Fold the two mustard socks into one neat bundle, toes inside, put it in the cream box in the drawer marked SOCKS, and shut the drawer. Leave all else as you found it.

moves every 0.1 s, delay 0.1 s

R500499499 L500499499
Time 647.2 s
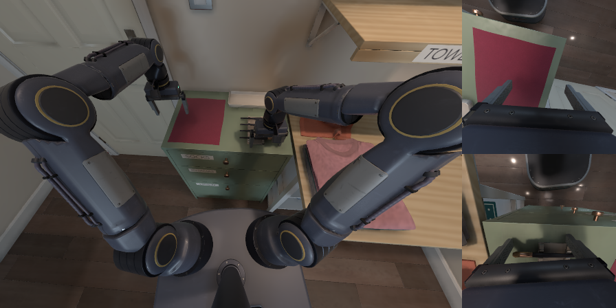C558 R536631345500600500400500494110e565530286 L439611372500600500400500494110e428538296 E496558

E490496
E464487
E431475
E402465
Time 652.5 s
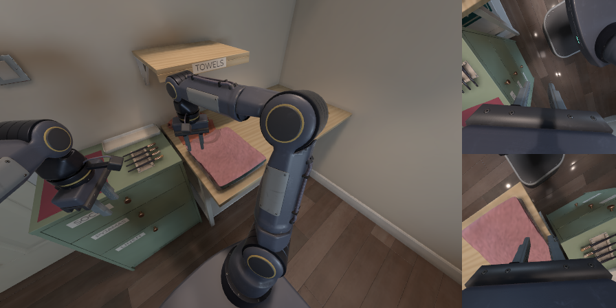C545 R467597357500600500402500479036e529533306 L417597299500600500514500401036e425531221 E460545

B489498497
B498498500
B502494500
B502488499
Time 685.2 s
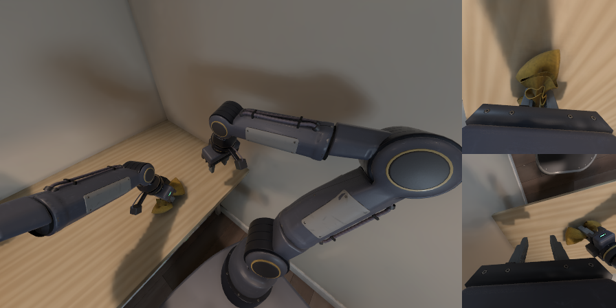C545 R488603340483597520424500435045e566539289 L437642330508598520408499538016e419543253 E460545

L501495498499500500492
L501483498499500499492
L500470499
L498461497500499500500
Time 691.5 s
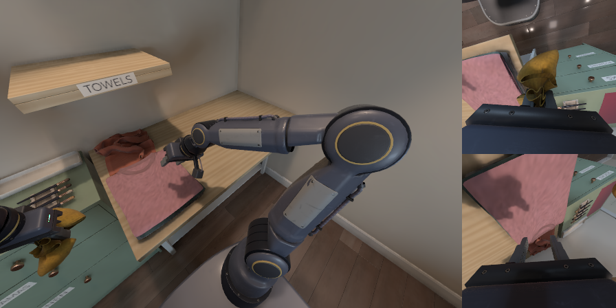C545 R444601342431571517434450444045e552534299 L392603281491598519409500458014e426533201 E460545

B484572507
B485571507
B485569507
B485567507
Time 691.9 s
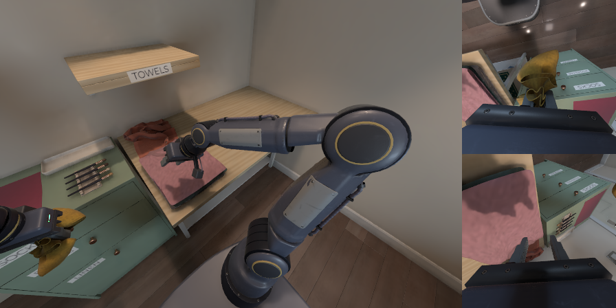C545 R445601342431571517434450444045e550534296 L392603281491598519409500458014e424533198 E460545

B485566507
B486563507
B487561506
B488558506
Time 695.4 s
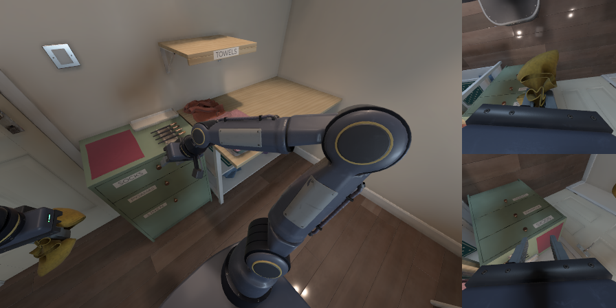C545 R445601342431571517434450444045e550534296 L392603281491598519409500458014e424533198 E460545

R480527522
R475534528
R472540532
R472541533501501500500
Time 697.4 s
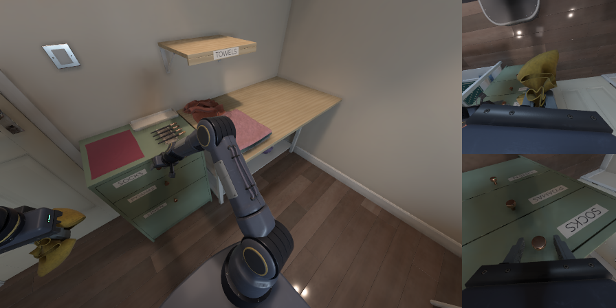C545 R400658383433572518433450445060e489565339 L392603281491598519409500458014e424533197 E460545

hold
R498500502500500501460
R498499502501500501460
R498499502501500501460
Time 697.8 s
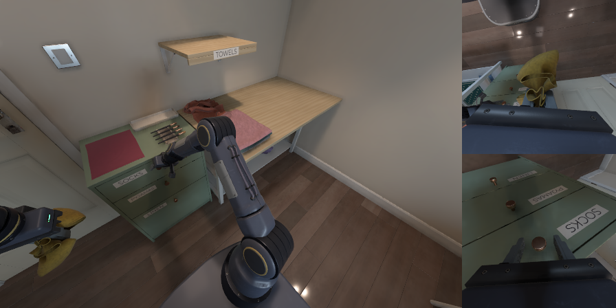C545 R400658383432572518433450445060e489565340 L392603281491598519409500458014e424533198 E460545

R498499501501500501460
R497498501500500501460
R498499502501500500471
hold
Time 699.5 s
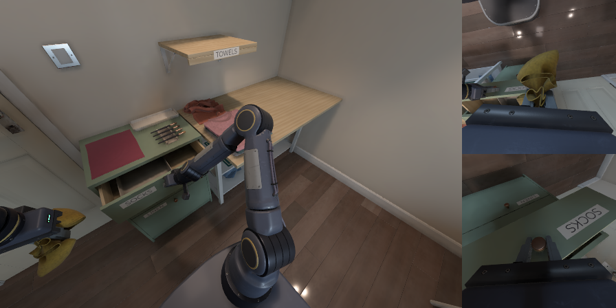C545 R422658357432571519433451445027e517560345 L393603281491598519409500458014e424533197 E460545

R531500462
R531500462
R531500463e521503501
R529500465e518504501
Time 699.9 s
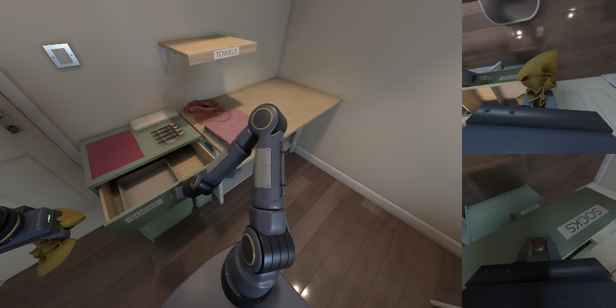C545 R436658339432571519433451445027e528560345 L393603281491598519409500458014e424533197 E460545

R525500470e514503501
R521500475e510502501
R515500482e506502501
R509500490e504502501
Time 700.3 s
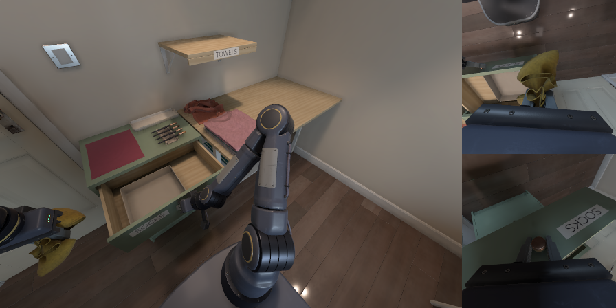C545 R446658327432571519433450445027e533561345 L393603281491598519409500458014e424533197 E460545

hold
hold
hold
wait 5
L503502512500499500500
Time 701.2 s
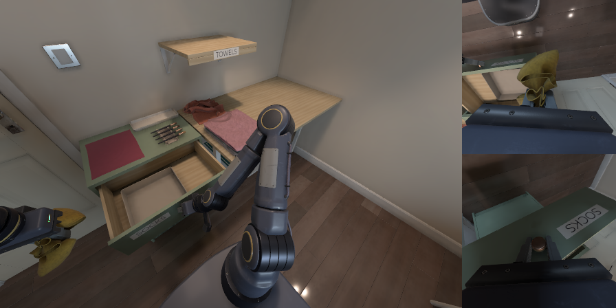C545 R447658326432571519433450445027e534561345 L392603281491598519409500458014e424533197 E460545

L506506527500498500500
L510510544500496500500
L512512554500495500500
L513513559500496500500
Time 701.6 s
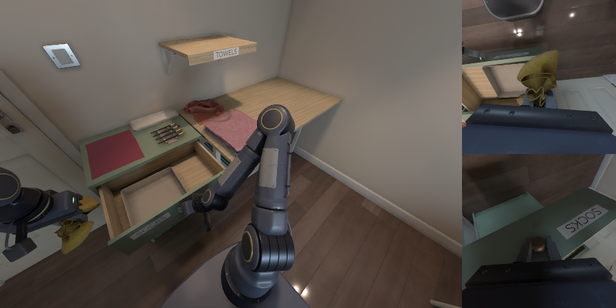C545 R447658326432571519433450445027e534561345 L395607295491598518411500454014e421532208 E460545

L513513560501496501500
L513513561501495501500
L513514560501495500500
L513515559501496500500
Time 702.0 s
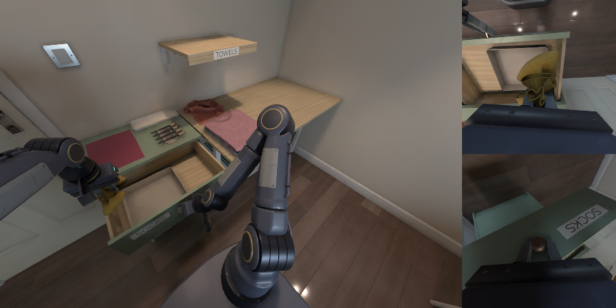C545 R447658326432571519433450445027e534561345 L401613321489598517414499449014e418535233 E460545

L512518559501496500500
L509526552501496500500
L506536542501496500500
L503545530
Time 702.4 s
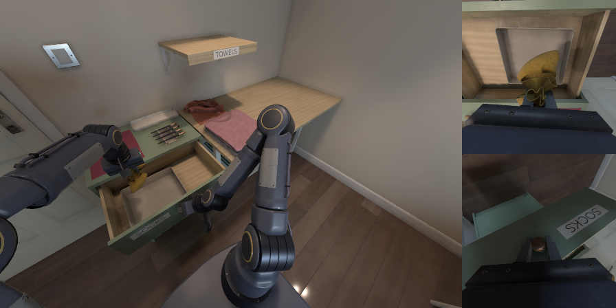C545 R447658325432571519433450445027e534561345 L405621343489598517416500445014e419545257 E460545

L499550518
L496554509
L495553505
L495552503
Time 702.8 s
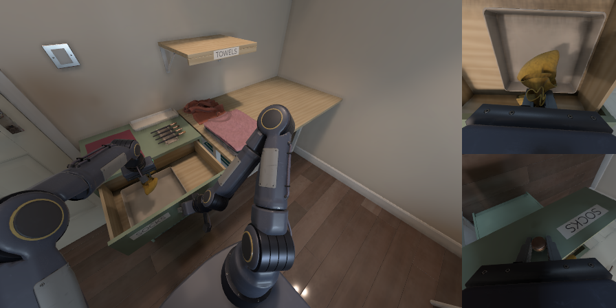C545 R447658325432571519433450445027e534561345 L405645353488598517417500444014e419556270 E460545

L496546502
L498539501
L499532500
L500525499
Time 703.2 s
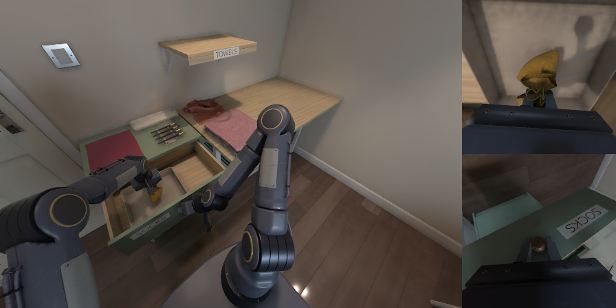C545 R447658325432571519433450445027e534561345 L404663354488598517417500444014e418565277 E460545

L500521499
L500512499
hold
hold
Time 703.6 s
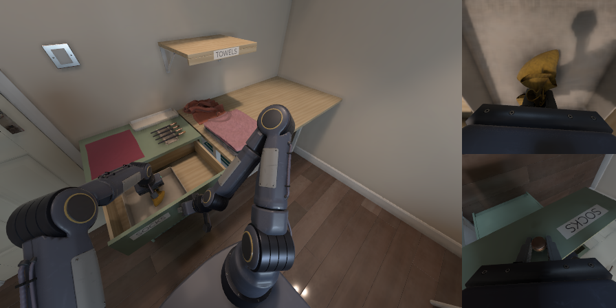C545 R447658325432571519433450445027e534561345 L403672354488598517417500444014e417570280 E460545

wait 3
L500498499500500500540
L500497499500500500540
L500497499500499500540
L501498499500499500540
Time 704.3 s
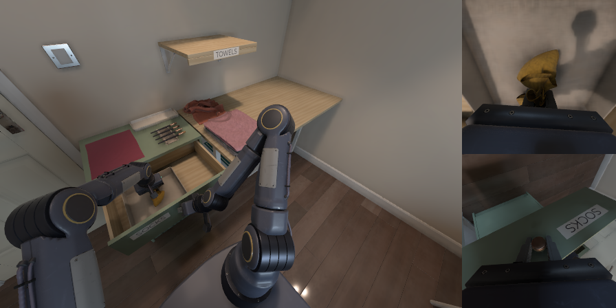C545 R447658325432571519433450445027e534561345 L403672354488598517417500444014e417570280 E460545

L501497500500500500540
L500497499500500500540
L500497499500500500540
L500496499500500500539
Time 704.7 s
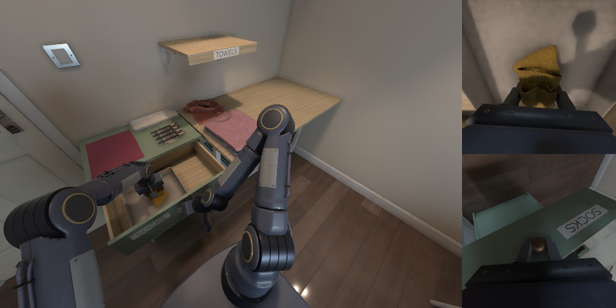C545 R447658325432571519433450445027e534561345 L403671354488598517417500444068e417569280 E460545

L500488500
L500478500
L501467499
L501461499
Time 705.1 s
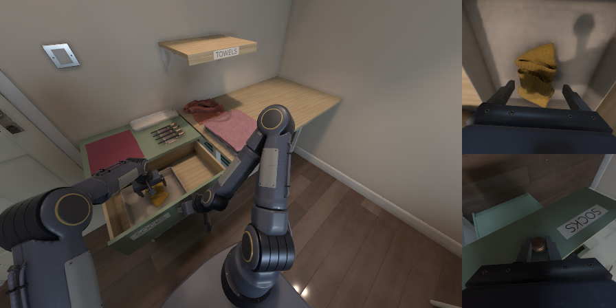C545 R447658325432571519433450445027e534561345 L403664354488598517417500444100e417567278 E460545

L500465499
L500475499
L500487499
hold
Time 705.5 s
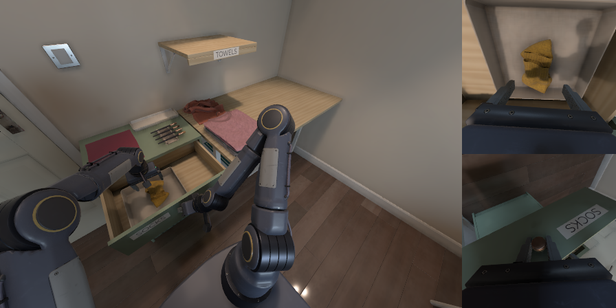C545 R447658325432571519433450445027e534561345 L403652354488598517417500444100e418561274 E460545

hold
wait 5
L499501498500500500460
L498503498500500500460
L499505498500500500460
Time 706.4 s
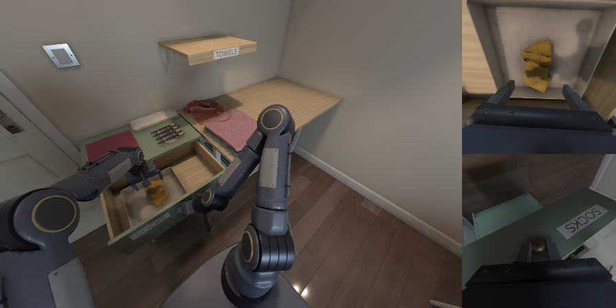C545 R447658325432571519433450445027e534561345 L403652354488598517417500444100e418560274 E460545

L500506499
L500507499500500500460
L500509499501500500460
L500513499501500500460
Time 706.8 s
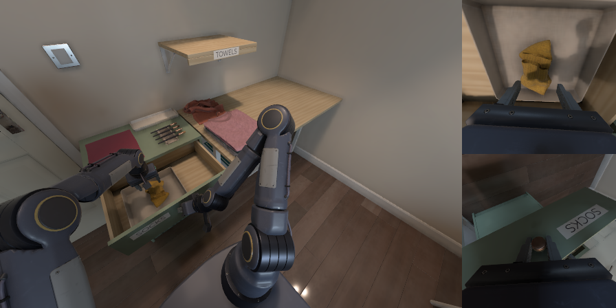C545 R447658325432571518433450445027e534561345 L403655354488598517417500444067e418561274 E460545

L500516499500500500460
L501520499500500500463
L500522499
L500521499
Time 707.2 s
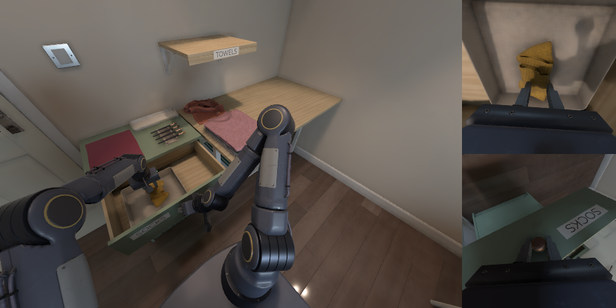C545 R447658325432571518433450445027e534561345 L403662354489598517417500444024e417564276 E460545

L500518499
L501514499
L500509500
L500505499
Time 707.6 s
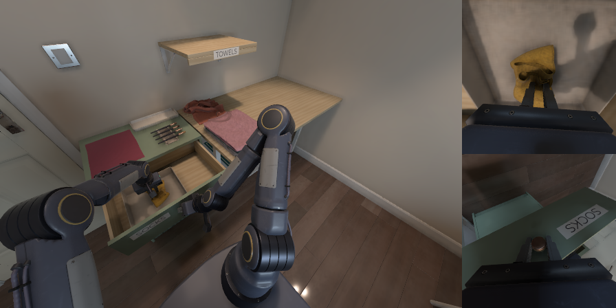C545 R447658325432571518433450445027e534561345 L403670354489598517417500444016e417568279 E460545

L500502499
hold
hold
L501499499500500500534
L501497499
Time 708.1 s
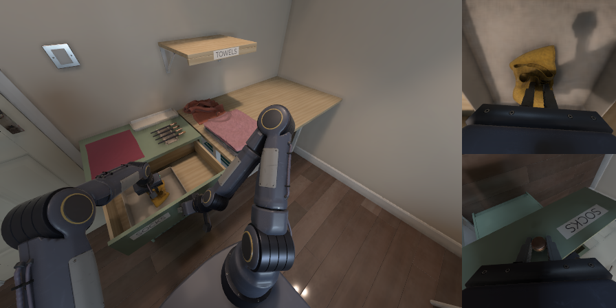C545 R447658325432571518433450445027e534561345 L403671354489598517417500444016e417569279 E460545

L500491499
L500482499
L501470500
L501463500
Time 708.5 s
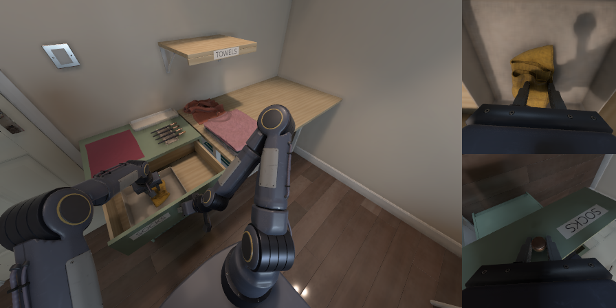C545 R447658325432571518433450445027e534561345 L403669354489598517417500444037e417567278 E460545

L500464499
L500470499
L500482499
hold
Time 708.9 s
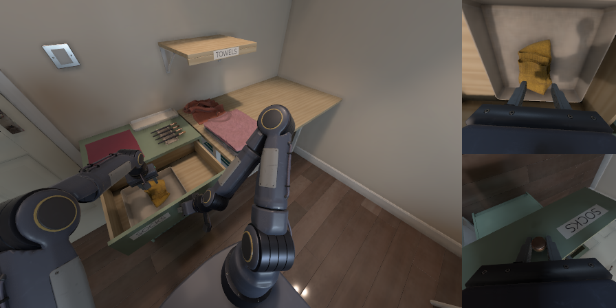C545 R447658325432571518433450445027e534561345 L403653354489598518417500444050e418560274 E460545

hold
hold
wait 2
L501487499
R500500501 L501473499
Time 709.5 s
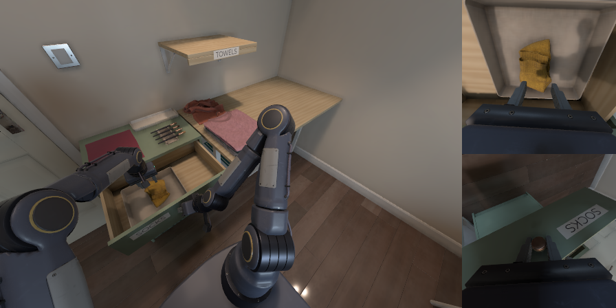C545 R447658325432571518433450445027e534561345 L403651354489598517417500444050e418560273 E460545

R495500507 L500456499
R488500516 L499448495
R479500527 L498447482499499500500
R473500534 L496453467498498500500
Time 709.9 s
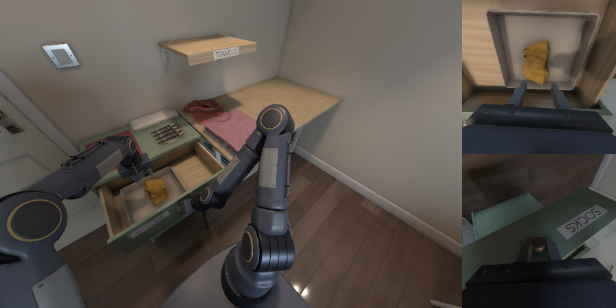C545 R445658328432571518433450445027e533561345 L402635353488598518417500444050e419554269 E460545

R470500538 L493466453498497499500
R468500540 L492477444498497498500
R467500542 L491484439498497498500
R467500542 L491486439498497499500
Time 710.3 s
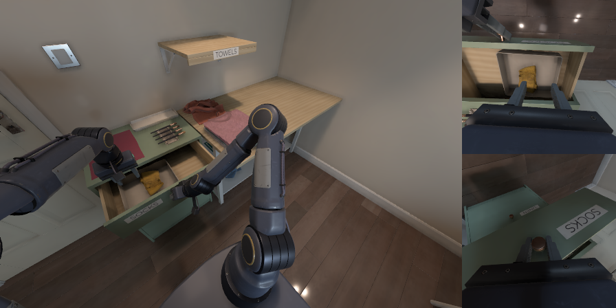C545 R433658343432571518433450445027e526560345 L400620335489598515419500441050e418542251 E460545

R467500541 L492487441498496499500
R468500540 L493488446498497498500
R467500541 L494491457498498498500
R467500541 L496494469498498499500
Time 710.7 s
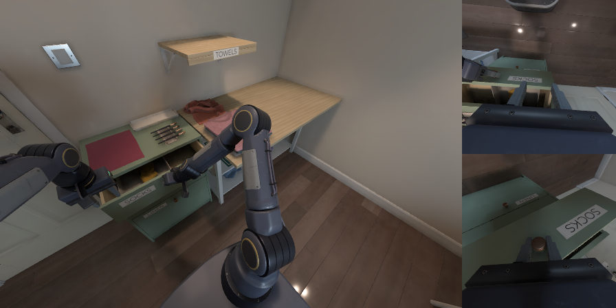C545 R419658361432571518433450445027e513560344 L397614311490599513422500437050e418534230 E460545

R470500538 L499497484
R473500534e460507490
R479500526
R485500519 L500500500
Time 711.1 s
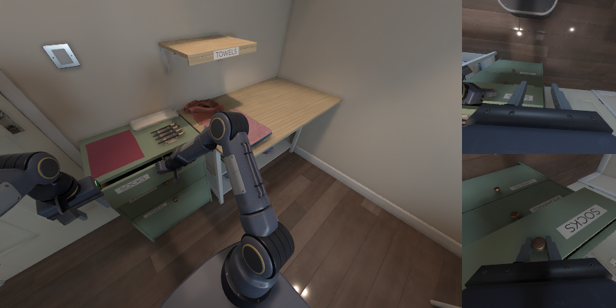C545 R405658377432571517434449445027e497562341 L396612303491599511423500436050e419533223 E460545

R489500513
R493500509
R496500504
hold
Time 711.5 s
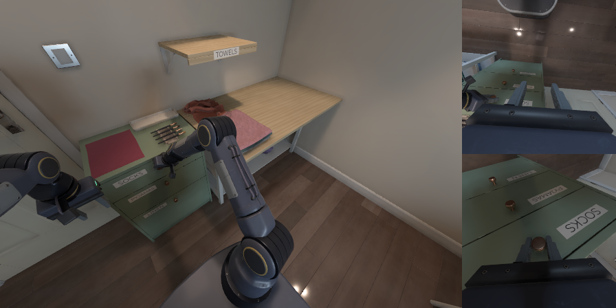C545 R400658383432571518433450445028e490565339 L396612303491599511423500436050e419533223 E460545

hold
hold
hold
hold
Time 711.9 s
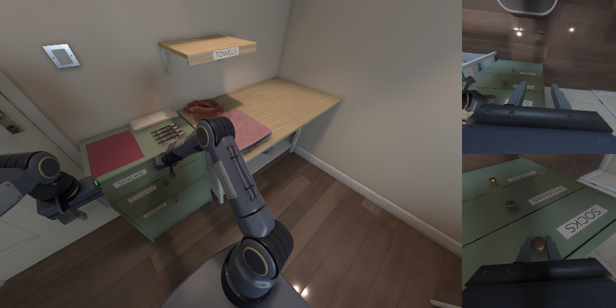C545 R400658383432571517433450445027e489565339 L396612303491599511423500436050e419533224 E460545

L500499500
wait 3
R498499503501501501540
R499499502501501501540
R499499501501501500540
R500498500501500500540
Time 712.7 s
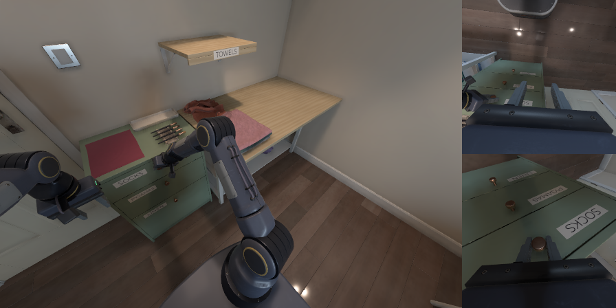C545 R400658383432571518433450445027e489565339 L396612303491599511423500436050e419533223 E460545

R505492497501500501530
R512484494
R523478488
R528475482
